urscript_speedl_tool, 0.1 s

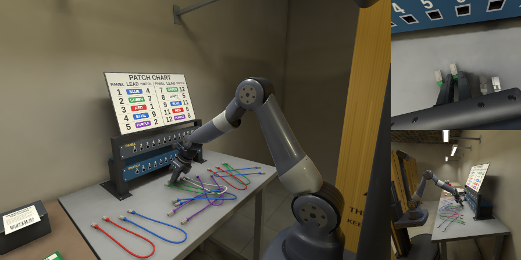R -116 429 844, -44 88 20, 49 4 87, 10. Base. Camera 1298, -1 22 97, 100 3 0

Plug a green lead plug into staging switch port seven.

speedl(in_tool([0.060, 0.042, -0.147, -0.18, 0.09, 0.10]), a=5)
rq_move(254)
set_base([0.000, 0.000, 0.00])
